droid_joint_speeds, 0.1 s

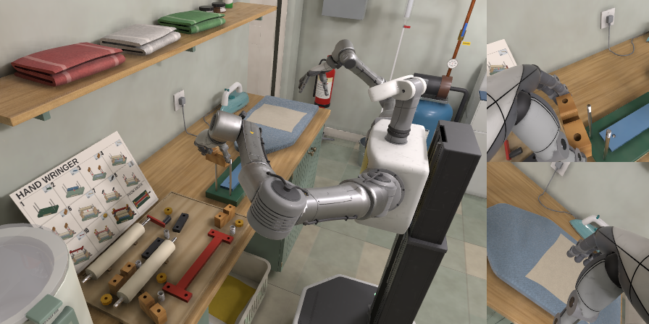R joints -15 83 55 127 91 -94 29, 412 -534 1106, 0 0 -100, 100 0 0, 104, tips 9 -10 133, 25 112 135, 7 113 135, -11 113 131. L joints 96 80 -76 124 91 -49 66, 604 158 1102, -10 -39 -91, -97 24 0, 80, tips 11 -3 134, 26 -99 135, 7 -100 135, -11 -46 60. Torso joints 622. Base. Camera 164 1111 1747, 28 -79 -54, -93 -35 3

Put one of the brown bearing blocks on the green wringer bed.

[0.00, 0.00, 0.01, 0.01, 0.00, -0.01, 0.01, 0.00, 0.000, 0.000, 0.000, 0.000, 0.000, 0.000, 0.000, 0.000, 0.000, 0.000, 0.000, 0.000, 0.10, -0.31, -0.05, 0.16, -0.64, -0.35, 1.02, 0.37, 0.000, 0.000, 0.000, 0.000, 0.000, 0.000, 0.000, 0.000, 0.000, 0.000, 0.000, 0.000, 0.000, 0.000, 0.000, 0.00]
